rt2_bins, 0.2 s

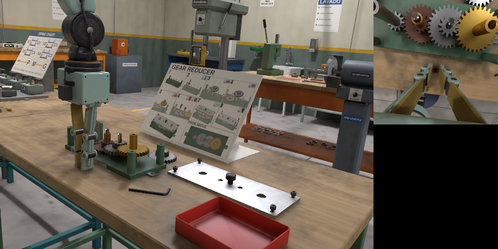R 510 -123 26, 0 0 -100, 0 -100 0, 19. Base. Camera 37 -883 356, 74 63 -24, 66 -75 7

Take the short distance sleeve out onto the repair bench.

0 128 128 128 128 128 128 207 128 128 128
